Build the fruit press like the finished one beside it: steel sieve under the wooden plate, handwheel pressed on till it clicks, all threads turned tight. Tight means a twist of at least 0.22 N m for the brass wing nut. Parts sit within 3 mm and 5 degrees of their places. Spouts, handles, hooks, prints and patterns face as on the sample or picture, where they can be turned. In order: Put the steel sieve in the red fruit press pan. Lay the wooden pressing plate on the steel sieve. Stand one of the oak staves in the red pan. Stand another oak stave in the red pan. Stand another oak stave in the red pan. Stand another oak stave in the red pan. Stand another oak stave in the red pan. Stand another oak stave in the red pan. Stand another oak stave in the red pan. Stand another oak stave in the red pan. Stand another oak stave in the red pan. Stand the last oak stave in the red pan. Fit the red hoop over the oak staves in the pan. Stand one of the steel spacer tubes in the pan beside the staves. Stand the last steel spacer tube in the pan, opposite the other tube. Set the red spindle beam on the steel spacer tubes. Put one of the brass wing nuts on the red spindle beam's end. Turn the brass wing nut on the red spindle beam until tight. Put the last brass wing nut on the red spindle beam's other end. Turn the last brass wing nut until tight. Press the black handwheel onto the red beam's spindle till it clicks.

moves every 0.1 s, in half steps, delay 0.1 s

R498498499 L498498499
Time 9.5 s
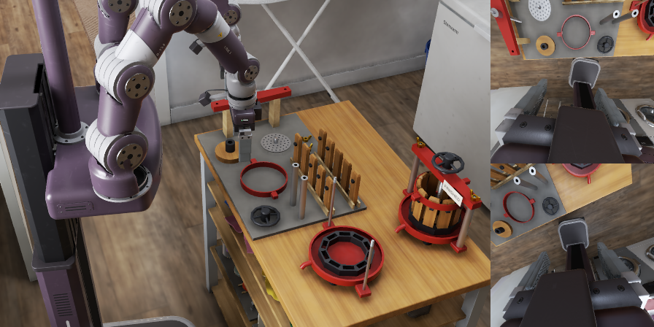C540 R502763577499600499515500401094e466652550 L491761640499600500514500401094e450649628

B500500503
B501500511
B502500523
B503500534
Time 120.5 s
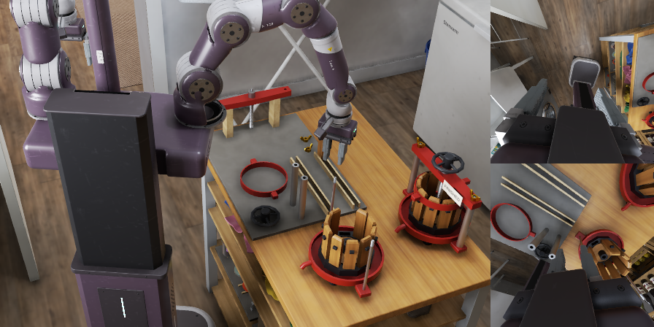C540 R565798609499600499591500458032e533678604 L378761672500600499600500492094e380649629

R498520579500462500500
R498522579500462500500
R500522581502462499500
R499522583502464499500
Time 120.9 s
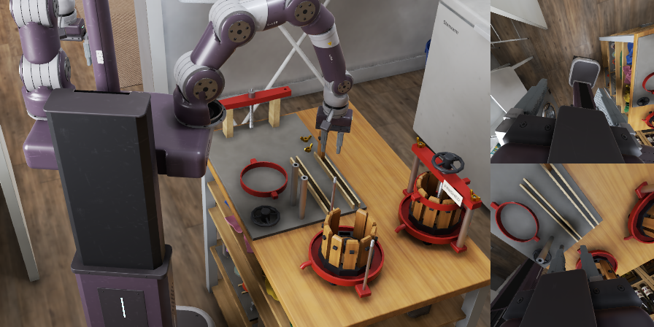C540 R565802625500600499599500484032e534683615 L378761672500600499600500492094e380649629

R499524589502464501500
R500526596502462501500
R498526601502464501500
R497528603502468499500
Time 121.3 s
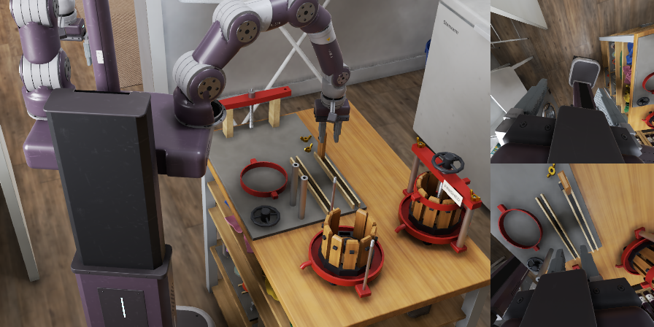C540 R565808644500600499599501511032e534690627 L378761672500600499600500492094e380649629

R498528601502472499500
R500526596502476499500
R497518574502482501500
R496512549502488501500
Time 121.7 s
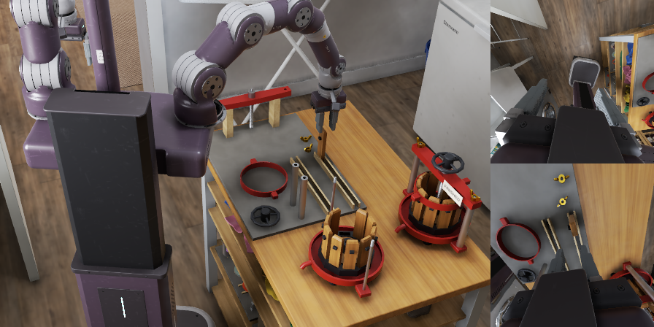C540 R566814665500600499595500531032e532701639 L378761672500600499600500492094e380649629

R498504522502494499500
R498500506
hold
hold
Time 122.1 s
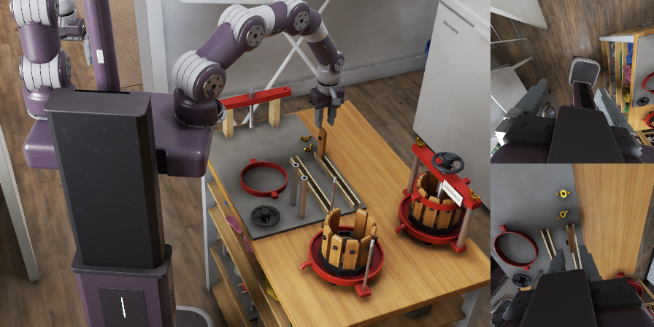C540 R566815672500600500593500536032e532705642 L378761672500600499600500492094e380649629

R498508499
R498520499
R497534497
R499540498
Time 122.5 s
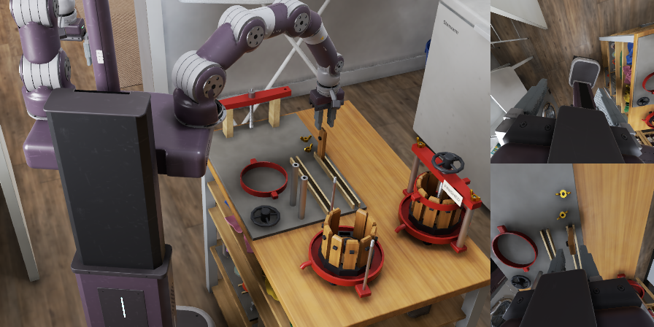C540 R565818672500600500593500536032e532707642 L378761672500600499600500492094e380649629

R499536498
R499524498500500500491
R496512499
hold
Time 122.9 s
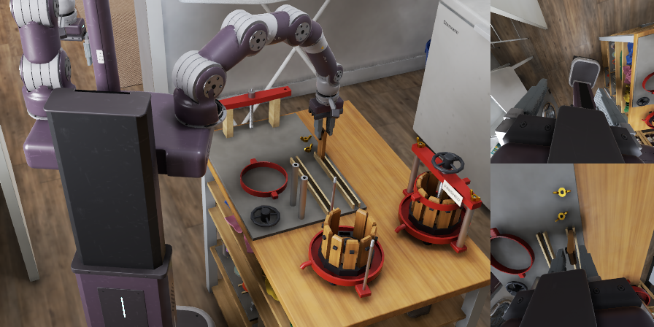C540 R566825672500600500593500536023e533713643 L378761672500600499600500492094e380649629

hold
R499498498
R499498498500500500477
hold
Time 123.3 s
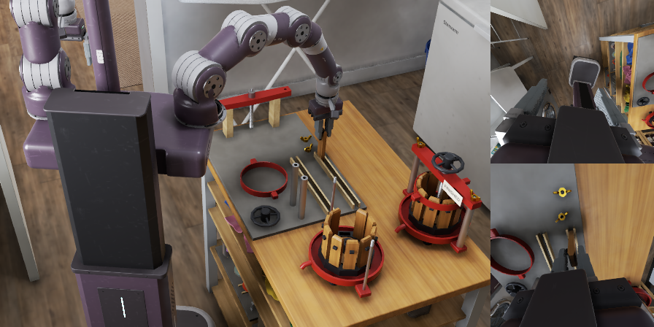C540 R565826672500600500593500536023e533714643 L378761672500600499600500492094e380649629

hold
hold
R499490498
R499476498
R499454496500504500500
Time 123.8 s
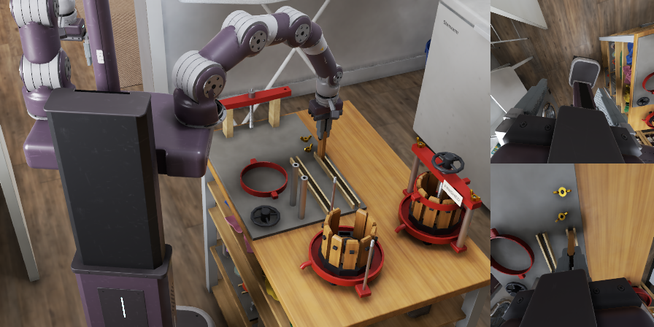C540 R565826672500600500593500536011e533714643 L378761672500600499600500492094e380649629

R498430491500512500500
R503418476500522500500
R507420454500532500500
R510434436500538500500
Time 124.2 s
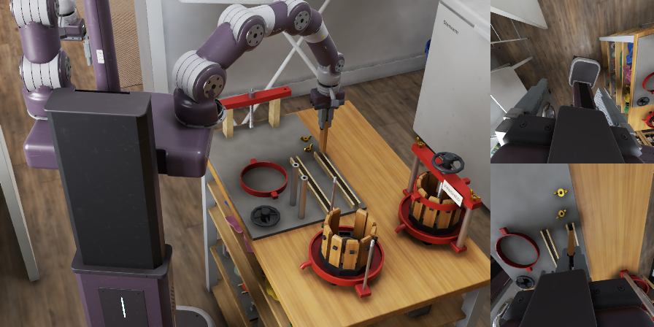C540 R566813670500600500596500528011e532702641 L378761672500600499600500492094e380649629

R510452428499538502500
R510466428498540501500
R509476432498540501500
R508482436500538500500
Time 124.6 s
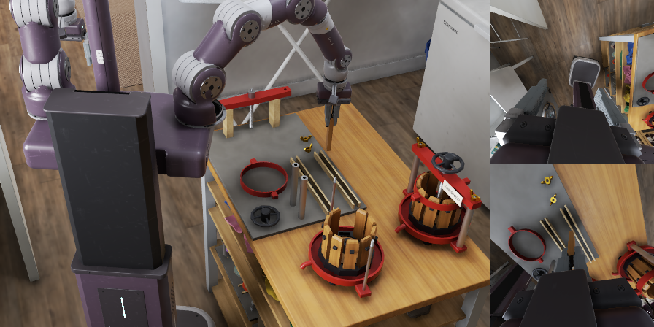C540 R568802656500600500600500500011e532690632 L378761672500600499600500492094e380649629

R508486438500538500500
R507488440498540499500
R506490443498538499500
R505492447500538500500
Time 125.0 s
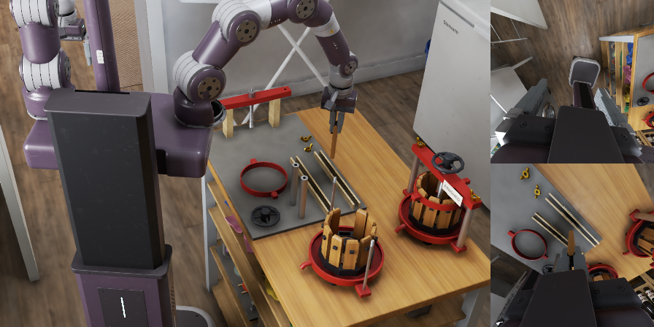C540 R570800643500600500596500472011e534686624 L378761672500600499600500492094e380649629

R503494447500538500500
R503492447500538500500
R503494447500538500500
R502494449500540500500
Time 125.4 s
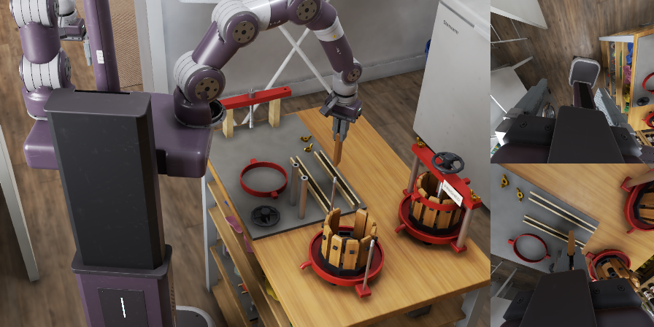C540 R572799632500600500584500446011e535684617 L378761672500600499600500492094e380649629

R502494449500538500500
R501494446500538500500
R501494444498538499500
R501492444498538499500
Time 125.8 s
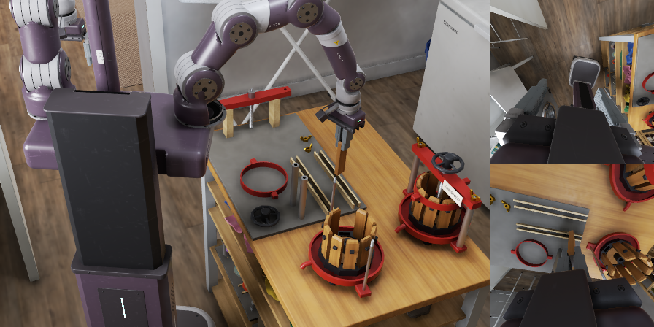C540 R573798621500600501566501424011e536682610 L378761672500600499600500492094e380649629

R502492442500538500500
R501494440500538500500
R500494435500538500500
R500492429500538500500
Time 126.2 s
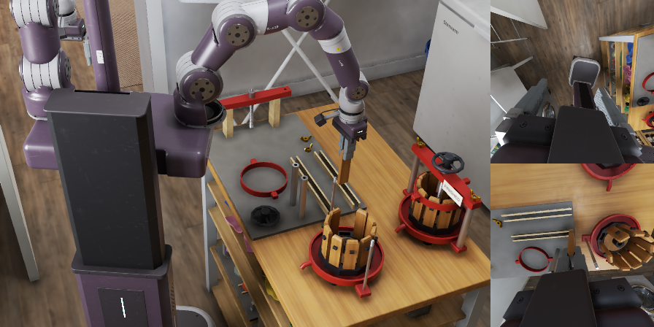C540 R573797609500600500542500409011e536681603 L378761672500600499600500492094e380649629

R497492422500538500500
R498492414498538501500
R497490408498538501500
R497490418498532499500
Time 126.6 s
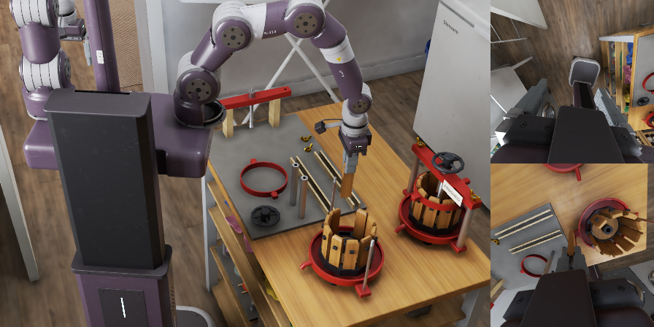C540 R574796593500600501514501401011e536679593 L378761672500600499600500492094e380649629

R495494436498522499500
R496496462498512499500
R498496485
hold
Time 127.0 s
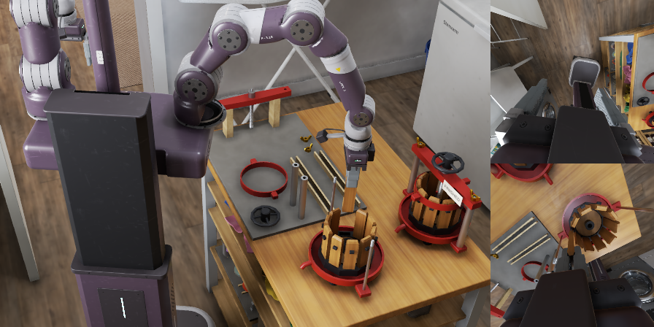C540 R573795579500600500497500400011e535679585 L378761672500600499600500492094e380649629

R498498501500500500500
R498498501
hold
R498504499
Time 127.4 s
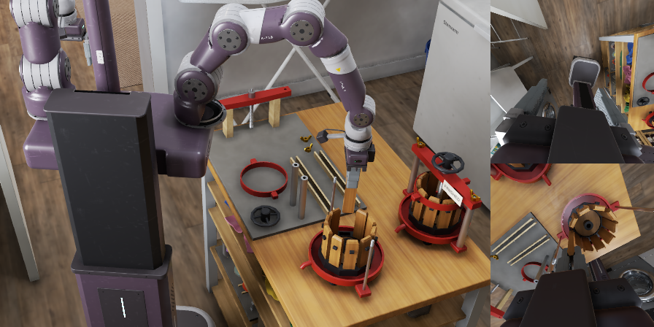C540 R573795579500600500496500400011e535679585 L378761672500600499600500492094e380649629

R498516501
R498536501
R499552502
R499562502
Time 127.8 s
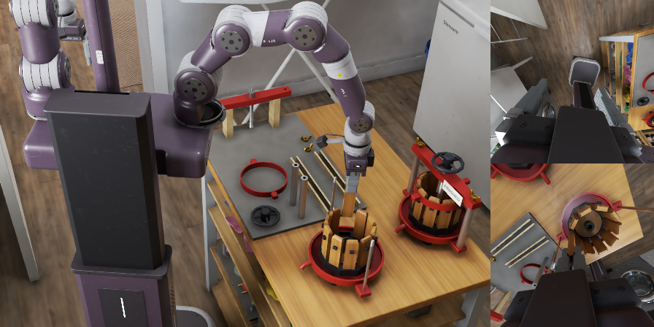C540 R573800579499600500496500400011e537682585 L378761672500600499600500492094e380649629

R500566500
R498560499
R498546499
R498534499
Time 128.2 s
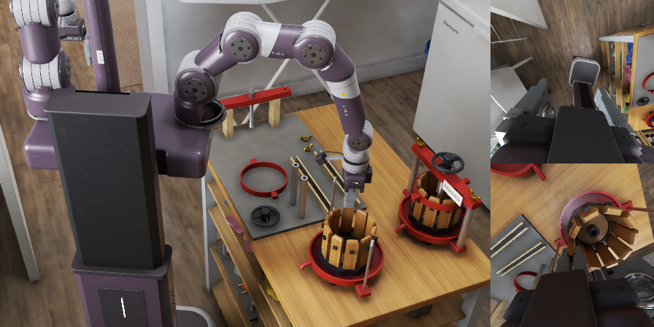C540 R574814579499600500496500400011e542693584 L379761672500600499600500492094e380649629

R496528501
R496526501
R498522499
R498514499
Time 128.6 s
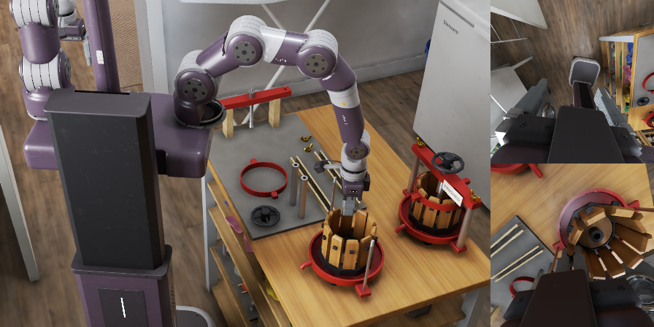C540 R573820579500600500496500400011e544699584 L378761672500600499600500492094e380649629

hold
R498500499
hold
hold
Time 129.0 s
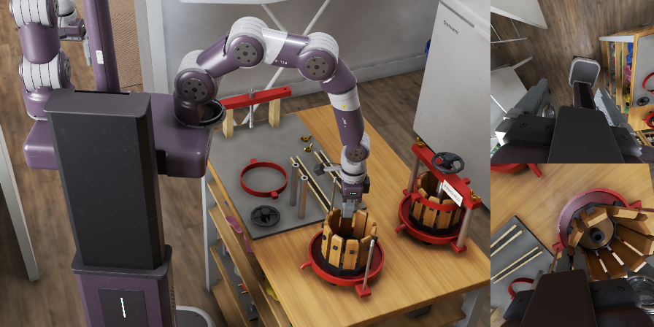C540 R573822579500600500496500400011e545701584 L378761672500600499600500492094e380649629

R498500499500500500521
hold
hold
hold
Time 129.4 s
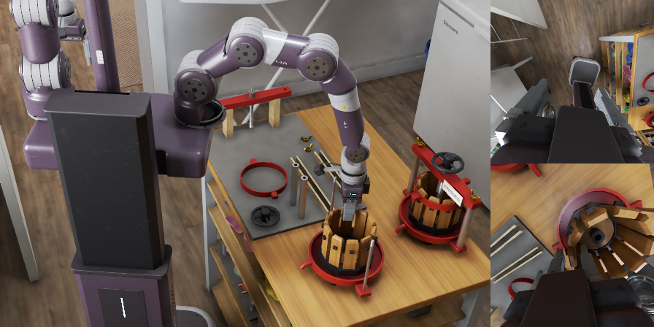C540 R573822579500600500496500400032e545701583 L378761672500600499600500492094e380649629

R498488501
R498474501
R500450500
R498424499
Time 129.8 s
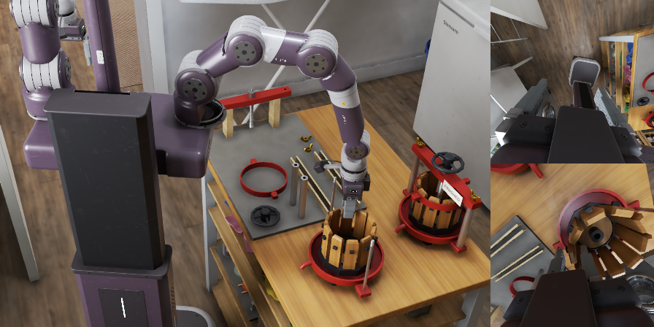C540 R573819580500600500496500400032e544699584 L378761672500600499600500492094e380649629

R494406505500504500500
R488402513500510500500
R475418530500514500500
R457442554501518502500
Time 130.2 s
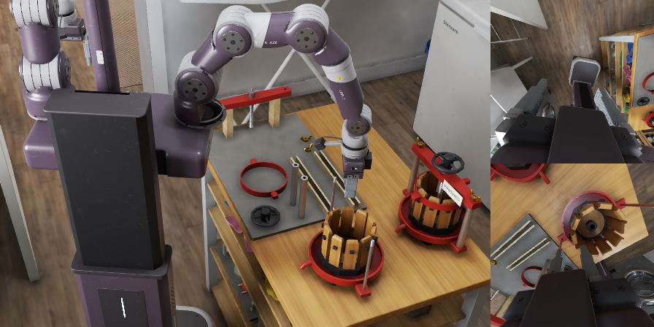C540 R572800581501600500492500400032e538684585 L378761672500600499600500492094e380649629

R444470573501520502500
R439494582501524502500
R436512586502528501500
R436522586502530501500
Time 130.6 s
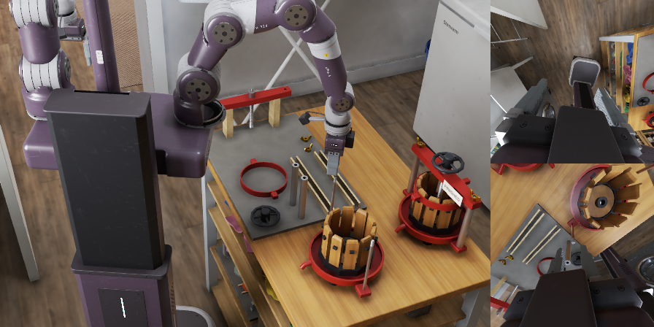C540 R561795597500600500476500403032e531675594 L378761672500600499600500492094e380649629

R436528584502532501508
R437532582502534501500
R438536580502536501500
R441538577502536501500
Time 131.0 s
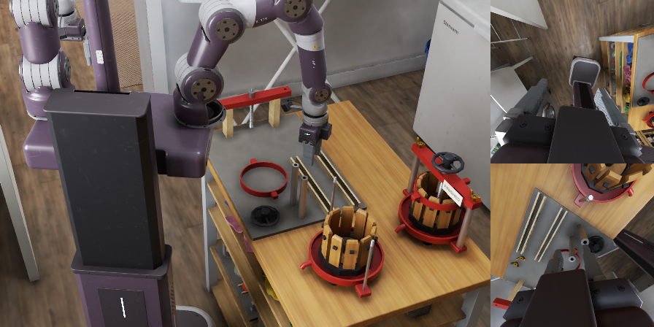C540 R548801614500600499453500412040e529676607 L378761672500600499600500492094e380649629

R441538575502536501500
R444540573502538501500
R441542575502536501500e474540568 Le499500502
R440544578502536501500e458544565 Le499500504
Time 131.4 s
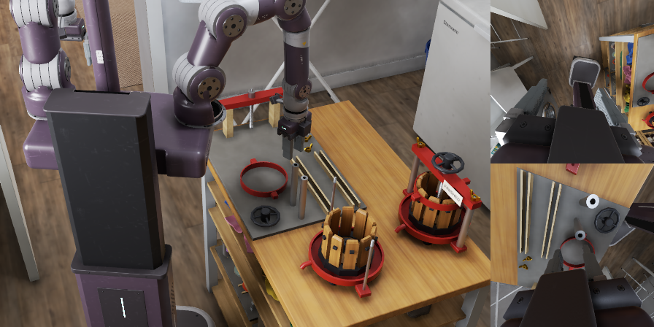C540 R537810630500600499431500427040e526683621 L378761672500600499600500492094e380649629

R438544578502534501500e451548563 Le499500504
R438544578502532501500e446548557 Le499500504
R440544578502530501500e446548557 Le499498502
R440544578502526501500e447548560
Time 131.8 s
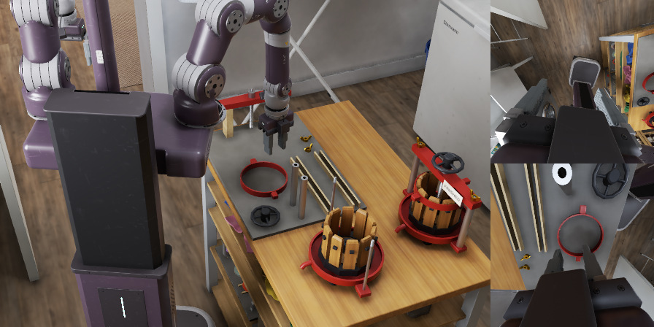C540 R525819646500600500416500446040e517692635 L378761672500600499600500492094e380648630

R440544578502522501500e450548558 Le500502494
R443542575502520501500e449548554 Le501500498
R451534563502516501500
R463526543502512501500
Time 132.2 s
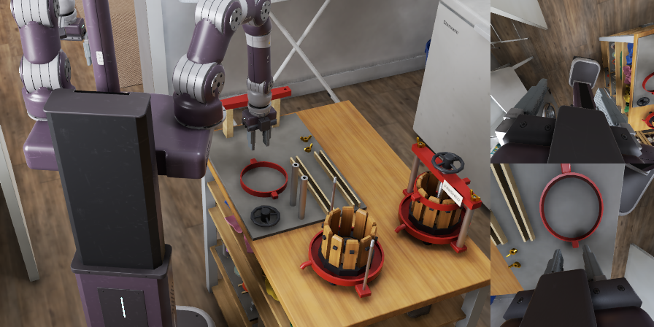C540 R513829662500600499408500460040e507702647 L378761672500600499600500492094e380649629

R478514525
R491504510
R498500501
hold
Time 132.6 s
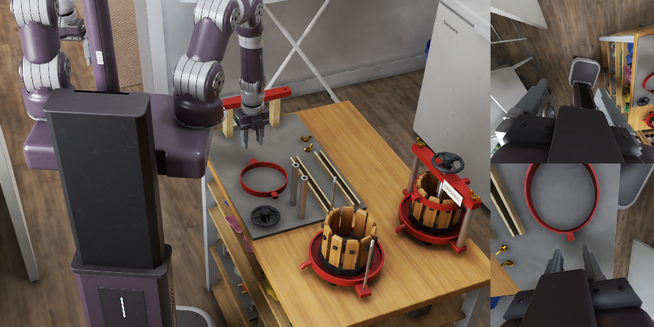C540 R509831667500600500407500463040e503706652 L378761672500600499600500492094e380649629

hold
R501510498
R501524496
R504540495
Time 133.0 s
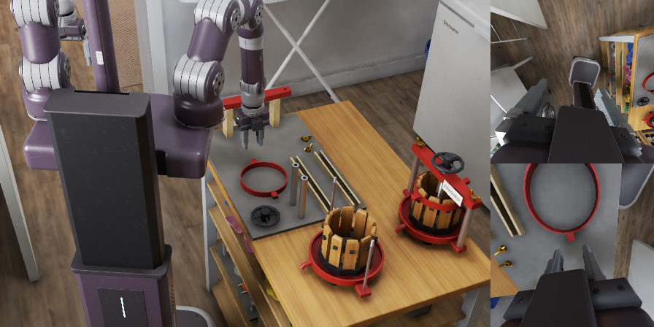C540 R510833667500600500407500463040e503707652 L378761672500600499600500492094e380649629

R504552493
R502558494
R499554496
R499542498501498498500
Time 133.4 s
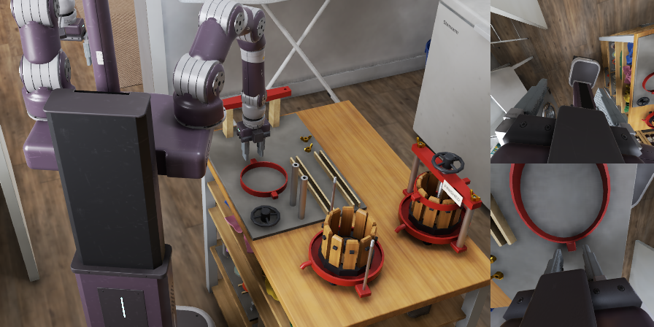C540 R510845666500600500407499463040e504717653 L378761672500600499600500492094e380649629

R501528498501498498490
R501514498
R499504498
hold
